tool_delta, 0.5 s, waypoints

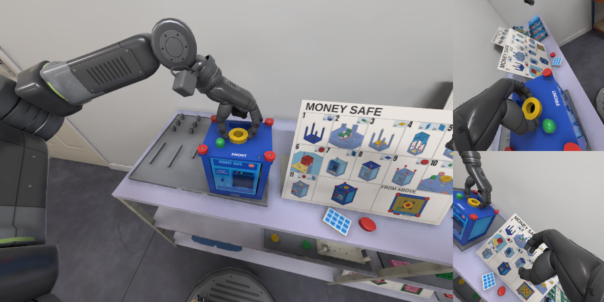R 302 148 112, -2 97 26, -6 -26 96, 40, tips 15 19 124, 24 74 126, 6 74 125, -10 40 66, -21 39 59. L 23 253 301, 2 100 0, -100 2 -8, 46, tips 15 -15 124, 25 -76 125, 6 -77 125, -10 -43 56, -22 -41 51. Base. Head 12 38. Camera 471, -2 73 69, 100 3 0

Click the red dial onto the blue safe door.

R500500500t500500500i500500500m500500500r500500500l500500500 L499500499500500500511t500506500i499494500m500495500r500502510l500502504 B500500500
